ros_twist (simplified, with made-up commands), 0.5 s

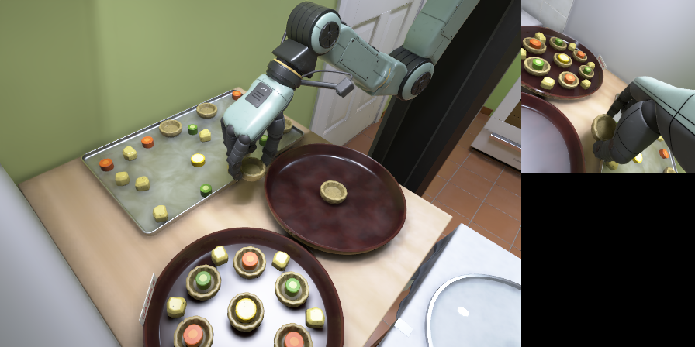R 646 -119 91, 4 -1 -100, 99 -11 4, 30, tips 20 21 149, 20 89 150, 8 52 81, -13 50 71. Base. Camera 969 167 511, -54 -44 -71, -68 73 7

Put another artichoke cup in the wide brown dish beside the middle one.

twist: {linear: {x: -0.081, y: 0.170, z: -0.032}, angular: {x: -0.01, y: 0.00, z: 0.62}}
gripper: {position: 0.015}
thumb: {thumb_x: 0.000, thumb_y: 0.000, thumb_z: 0.000}
index: {index_x: 0.000, index_y: 0.000, index_z: 0.000}
middle: {middle_x: 0.000, middle_y: 0.000, middle_z: 0.000}
ring: {ring_x: 0.000, ring_y: 0.000, ring_z: 0.000}
cmd_vel: {linear: {x: 0.000, y: 0.000}, angular: {z: 0.000}}
